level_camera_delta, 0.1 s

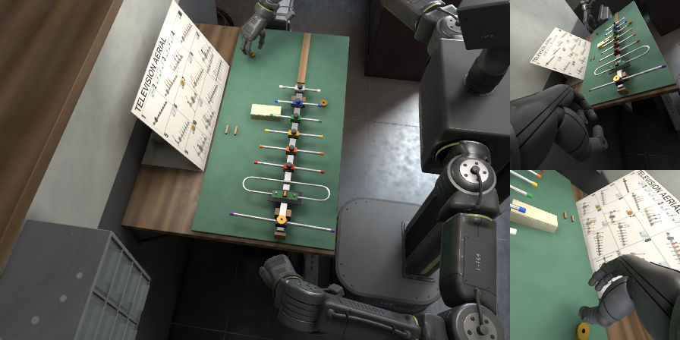R -25 1033 1048, -1 100 0, -77 -1 -64, 32, tips 13 17 104, 20 62 105, 5 62 105, -8 34 56, -18 33 50. L 38 933 265, 0 100 0, 37 0 -93, 3, tips 15 -28 91, 15 -51 92, 5 -37 62, -9 -34 56, -18 -33 50. Base. Camera 1122, -2 87 50, 100 2 0

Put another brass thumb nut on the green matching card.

R495513537500506499501t500500500i500500500m500500500r500500499l500499500 L500500500t500500500i500500500m500501500r500500500l500500500 B500500500
